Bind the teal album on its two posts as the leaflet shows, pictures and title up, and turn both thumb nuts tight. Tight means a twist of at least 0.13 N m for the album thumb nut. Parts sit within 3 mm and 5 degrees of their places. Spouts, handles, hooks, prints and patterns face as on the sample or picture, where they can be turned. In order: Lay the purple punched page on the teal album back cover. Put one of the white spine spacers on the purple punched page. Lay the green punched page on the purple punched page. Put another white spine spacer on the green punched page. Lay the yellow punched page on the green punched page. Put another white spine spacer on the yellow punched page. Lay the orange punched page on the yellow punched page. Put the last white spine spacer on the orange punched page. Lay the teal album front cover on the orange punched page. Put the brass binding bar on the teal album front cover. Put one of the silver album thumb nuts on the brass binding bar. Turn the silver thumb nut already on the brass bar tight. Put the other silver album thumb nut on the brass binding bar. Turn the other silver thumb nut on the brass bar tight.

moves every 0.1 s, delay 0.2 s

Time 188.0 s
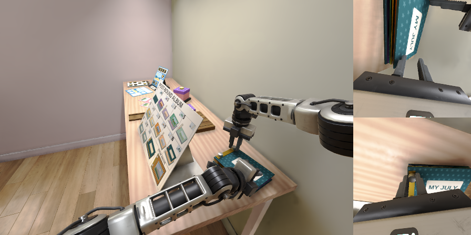C530 R563610373500600501564500423018e580537305 L568606333578546542540411522030e460585279

R500502501500555500500
R500502501500556500500
R500502501500556500500
R500502501500556500500
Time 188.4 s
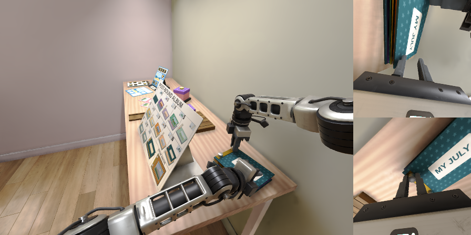C530 R563610373500600500487500401018e579536305 L568606333578546542540411522030e460585279

R500502501500552500500
R500502501500533500500
hold
R500502501500502500500
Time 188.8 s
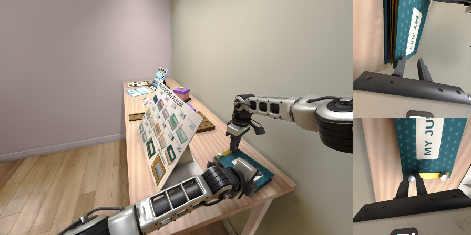C530 R563610373500600500419500441018e578536305 L568606333578546542540411522030e460585279

hold
R500502501500500500511
R500502501500497500500
R500501500500491500500
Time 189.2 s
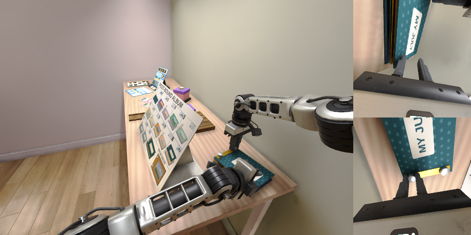C530 R563610373500600500413500450018e578535305 L568606333578546542540411522030e460585279

R500499500500476500500
R501499500500461500500
R501500500500451500500
R500500500500447500500
